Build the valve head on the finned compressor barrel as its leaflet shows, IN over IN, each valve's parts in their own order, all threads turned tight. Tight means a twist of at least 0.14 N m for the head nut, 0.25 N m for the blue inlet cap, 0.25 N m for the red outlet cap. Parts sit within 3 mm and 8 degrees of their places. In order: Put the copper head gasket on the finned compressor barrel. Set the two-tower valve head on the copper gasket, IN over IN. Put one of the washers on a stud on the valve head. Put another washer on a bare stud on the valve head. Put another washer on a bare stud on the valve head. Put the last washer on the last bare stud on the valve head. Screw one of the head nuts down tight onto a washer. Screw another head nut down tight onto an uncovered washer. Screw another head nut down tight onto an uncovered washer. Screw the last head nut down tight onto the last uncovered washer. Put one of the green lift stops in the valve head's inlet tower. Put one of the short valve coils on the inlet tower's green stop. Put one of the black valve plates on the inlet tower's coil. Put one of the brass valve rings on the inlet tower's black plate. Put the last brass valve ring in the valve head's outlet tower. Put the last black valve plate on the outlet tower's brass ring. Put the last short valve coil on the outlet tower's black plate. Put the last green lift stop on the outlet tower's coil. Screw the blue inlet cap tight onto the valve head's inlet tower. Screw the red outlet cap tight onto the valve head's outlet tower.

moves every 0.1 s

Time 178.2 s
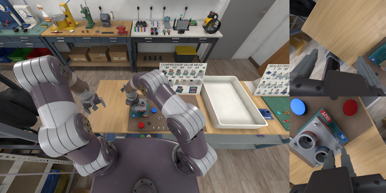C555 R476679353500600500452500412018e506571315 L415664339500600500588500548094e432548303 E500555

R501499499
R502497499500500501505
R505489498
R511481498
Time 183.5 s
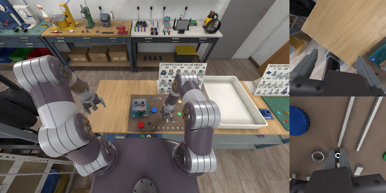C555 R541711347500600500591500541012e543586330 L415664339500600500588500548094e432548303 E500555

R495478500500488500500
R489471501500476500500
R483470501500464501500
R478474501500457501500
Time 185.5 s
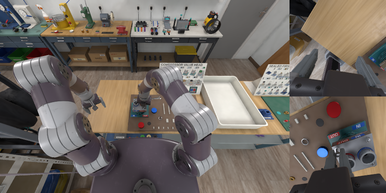C555 R496680352500600499402500520012e517566316 L415664339500600500588500548094e432548303 E500555

hold
hold
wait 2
R502499499
hold
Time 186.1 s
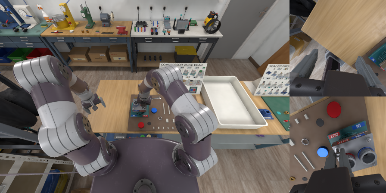C555 R496680352500600499402500520012e517566316 L415664339500600500588500548094e432548303 E500555

hold
hold
R501503499501500500500
R502507499
R502506499
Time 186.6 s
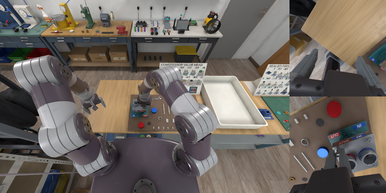C555 R496681352500600500402500520012e516567317 L415664339500600500588500548094e432548303 E500555

R501504500
R501503499
R501503499
R501503499
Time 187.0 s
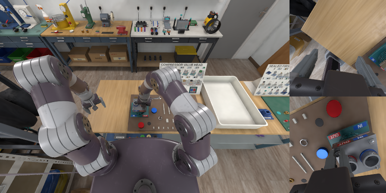C555 R497683352500600500402500520012e516568317 L415664339500600500588500548094e432548303 E500555

R501503499
R501502499
hold
hold
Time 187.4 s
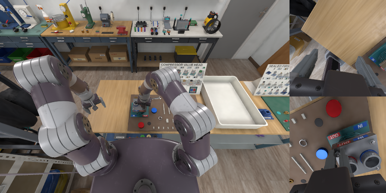C555 R496684353500600500402500520012e516569318 L415664339500600500588500548094e432548303 E500555

hold
R501500498500522500500
R501500498500543499500
R501500498500550499500
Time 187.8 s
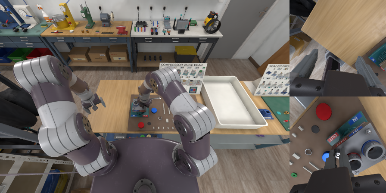C555 R496684353500600500419500558012e516569317 L415664339500600500588500548094e432548303 E500555

R501500498500551499500
R501500498500551500500
R501500498500550500500
R501500498500551500500
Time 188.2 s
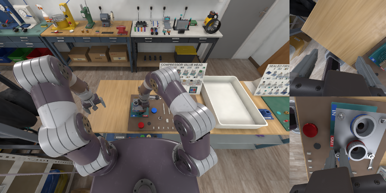C555 R496684353500600500484500599012e516569317 L415664339500600500588500548094e432548303 E500555

R501500498500550500500
R501500498499550500500
R501500498499550500500
R501500498500550500500
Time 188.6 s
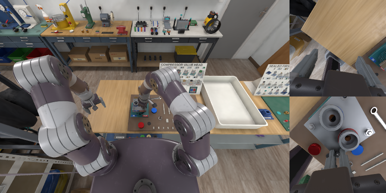C555 R496684353500600500549500587012e516569318 L415664339500600500588500548094e432548303 E500555

R501500498500551500500
R501500498499551500500
R501500498499551500500
R501500498500550500500
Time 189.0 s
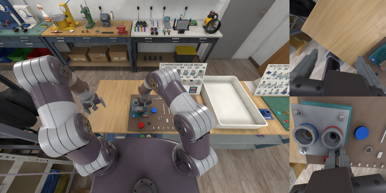C555 R496684353500600500599500517012e516569318 L415664339500600500588500548094e432548303 E500555

R501500498500550500500
R501500498500551500500
R501500498500551500500
R501500498500550500500
